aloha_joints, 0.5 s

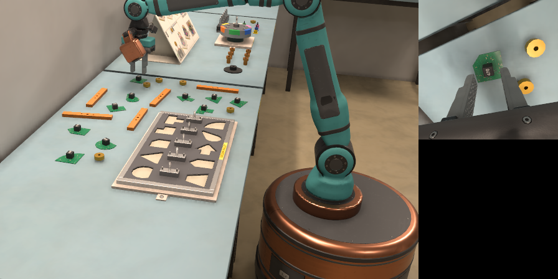R joints 4 15 89 0 76 -79, 802 -54 44, 0 0 -100, -97 26 0, 34. Camera 462 1683 647, 4 -90 -44, -100 -7 6
[0.072, 0.257, 1.546, -0.002, 1.334, -1.377, 0.31]

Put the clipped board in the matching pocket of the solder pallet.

[0.073, 0.263, 1.578, -0.002, 1.296, -1.378, 0.31]
